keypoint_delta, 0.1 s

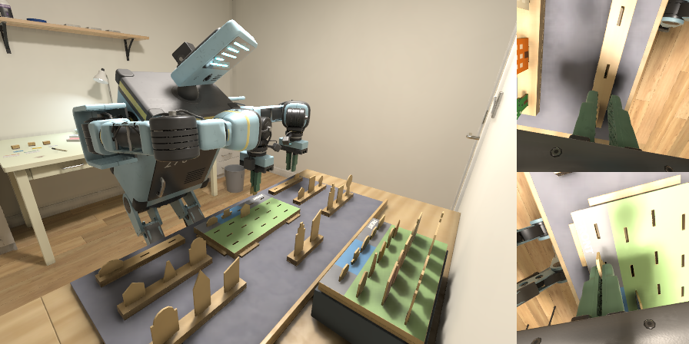R 0 360 782, -1 100 0, 76 1 -65, 2. L 146 355 974, -1 100 0, -76 0 65, 14. Base. Camera 444, 1 36 93, 100 -3 0

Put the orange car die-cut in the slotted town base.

R520509521504500498497500504 L523508530502500501502500501
